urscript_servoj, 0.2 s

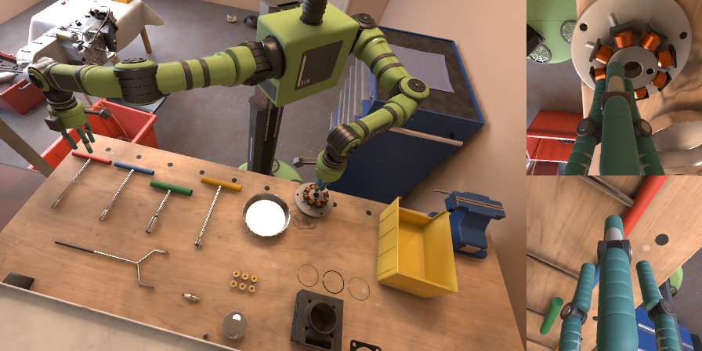R joints -35 103 -124 65 -99 -78 -70, -93 -723 97, 12 -12 -99, -96 -26 -9, 48. L joints 85 -7 -92 82 85 -88 167, 395 -131 69, 0 0 -100, 98 -21 0, 10. Torso joints 759. Camera 629 -560 760, -43 35 -83, 53 85 8
servoj([-0.6063, 1.7922, -2.1570, 1.1370, -1.7265, -1.3555, -1.2278]) # right
rq_move(136) # right
servoj([1.4762, -0.1273, -1.5991, 1.4327, 1.4799, -1.5428, 2.9197]) # left
rq_move(231) # left
set_torso([0.759])

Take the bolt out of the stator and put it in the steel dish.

servoj([1.5003, -0.1278, -1.5741, 1.4349, 1.5019, -1.5683, 2.9283]) # left
rq_move(255) # left
